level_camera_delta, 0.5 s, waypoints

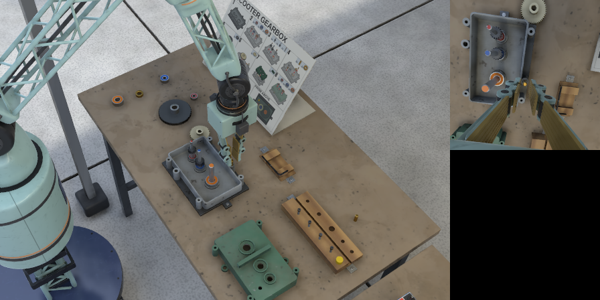R 23 1453 1079, 1 100 0, 84 -1 55, 21. Camera 1547, 0 80 60, 100 0 0

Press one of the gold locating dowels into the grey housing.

R500492500500500500479
